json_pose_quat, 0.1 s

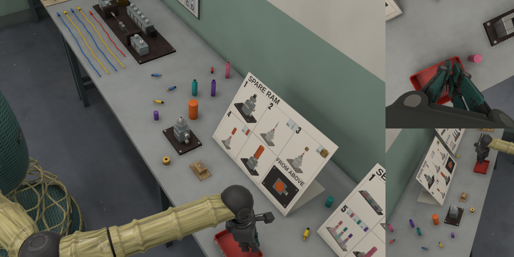R 947 -556 60, 24 -9 -97, -34 -94 0, 7. Base. Camera 702 -1033 1130, 10 67 -74, 99 -15 0
{"arm": {"position": [0.947, -0.556, 0.060], "rotation": [0.024, 0.977, -0.169, 0.127], "gripper": 0.007}, "base": [0.000, 0.000, 0.000]}

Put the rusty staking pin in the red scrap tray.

{"arm": {"position": [0.947, -0.555, 0.050], "rotation": [0.023, 0.977, -0.168, 0.127], "gripper": 0.000}}
